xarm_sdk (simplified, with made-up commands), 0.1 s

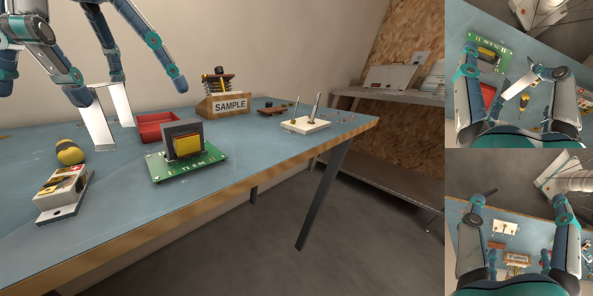R 418 -330 271, 0 0 -100, 0 100 0, 126, tips 0 -73 123, 72 0 123, 0 72 123, -72 0 123. L 338 118 138, 0 0 -100, -98 -18 0, 62, tips 0 36 122, 81 0 119, 0 -40 123, -85 0 118. Base. Head -2 28. Camera 168 -3 156, 88 -3 -47, -3 -100 0
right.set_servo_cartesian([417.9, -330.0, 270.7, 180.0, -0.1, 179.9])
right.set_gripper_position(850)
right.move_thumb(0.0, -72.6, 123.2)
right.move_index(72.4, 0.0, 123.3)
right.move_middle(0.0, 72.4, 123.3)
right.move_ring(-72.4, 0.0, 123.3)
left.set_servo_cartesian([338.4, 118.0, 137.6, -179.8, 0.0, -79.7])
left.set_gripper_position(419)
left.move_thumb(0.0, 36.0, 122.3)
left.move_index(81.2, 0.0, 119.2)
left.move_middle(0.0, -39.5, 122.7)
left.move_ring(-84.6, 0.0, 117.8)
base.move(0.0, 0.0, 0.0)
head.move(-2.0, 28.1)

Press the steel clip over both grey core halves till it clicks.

right.set_servo_cartesian([418.4, -330.0, 270.5, 180.0, -0.2, 179.9])
left.set_servo_cartesian([356.8, 102.4, 154.3, -179.8, 0.5, -97.2])
left.set_gripper_position(318)
left.move_thumb(0.0, -4.4, 98.7)
left.move_index(77.3, 0.0, 120.7)
left.move_middle(0.0, 16.5, 82.7)
left.move_ring(-84.7, 0.0, 118.0)
head.move(-2.1, 28.1)
